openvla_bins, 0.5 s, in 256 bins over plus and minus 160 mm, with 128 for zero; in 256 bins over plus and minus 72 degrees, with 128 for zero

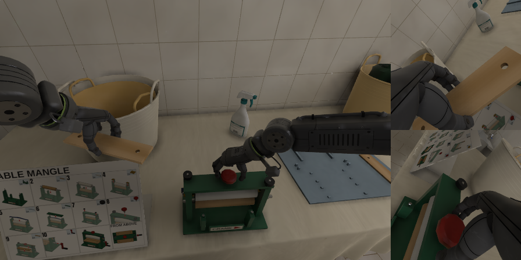R 104 141 533, 2 78 63, -96 -15 22, 57, tips 12 4 104, 20 74 106, 6 74 105, -9 34 55, -18 33 49. L -209 30 408, 1 78 63, -29 60 -74, 47, tips 13 -10 104, 20 -70 106, 5 -70 105, -8 -36 47, -18 -35 43. Base. Camera 664, 0 -77 -63

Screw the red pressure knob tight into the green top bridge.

127 128 127 127 46 62 181 128 128 128 128 128 128 128 128 128 128 128 128 129 128 129 128 128 128 128 128 128 101 128 128 128 128 128 128 128 128 128 128 128 128 128 128 128 128 128 128
